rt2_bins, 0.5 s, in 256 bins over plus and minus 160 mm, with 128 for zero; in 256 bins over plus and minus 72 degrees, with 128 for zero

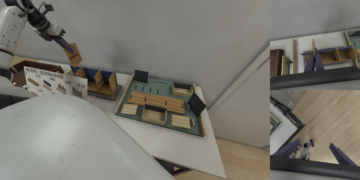R 329 -380 1121, 0 0 -100, -42 -91 0, 128. L 300 764 1104, 42 21 -88, 47 -88 1, 5. Base. Head 43 45. Camera 129 56 1364, 52 48 -71, 68 -73 0

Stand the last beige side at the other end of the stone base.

0 128 128 128 128 128 128 0 85 188 128 128 128 128 254 128 128 128 128 128
